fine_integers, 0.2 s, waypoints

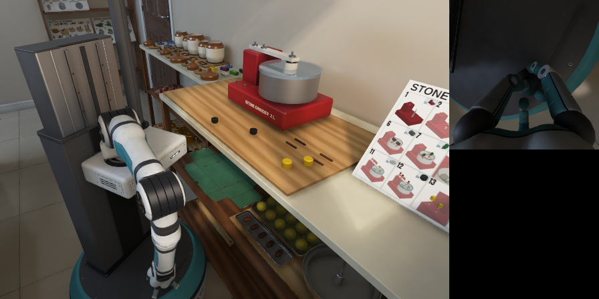R 177 -56 283, -42 28 -87, 72 -48 -50, 32, tips 0 18 123, 19 -5 151, 16 22 108, -16 22 108, -19 -4 151. Base. Camera 755 -560 1347, -41 75 -53, 88 48 0
17749,-5607,28320,-23441,-12586,3391,3174,0,1766,12332,1942,-503,15121,1577,2200,10839,-1609,2155,10831,-1925,-438,15087,0,0,0

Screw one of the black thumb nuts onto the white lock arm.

17783,-5622,30461,-23262,-13040,3408,3118,0,1723,12318,976,-395,14736,1638,2241,10840,-1612,2166,10824,-934,-316,14701,0,2,-5
